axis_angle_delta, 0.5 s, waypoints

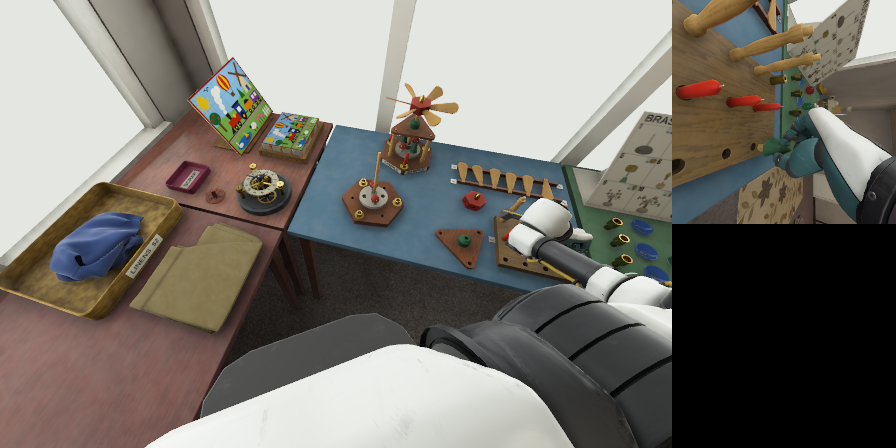R 151 -717 80, -55 -15 -82, 26 -97 0, 3, tips 15 35 124, 16 61 125, 7 44 67, -10 41 59, -21 40 54. Base. Camera 56 -30 732, 52 -18 -83, -32 -95 0

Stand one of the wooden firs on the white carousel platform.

position: 3.4 4.4 1.1; rotation: -0.07 0.16 0.98 0.5; gripper: 0.0; thumb: 0.0 0.4 -0.1; index: 0.1 -0.4 -0.1; middle: 0.0 0.0 0.0; ring: 0.0 0.0 0.0; little: 0.0 0.1 0.0
base: 0.0 0.0 0.0
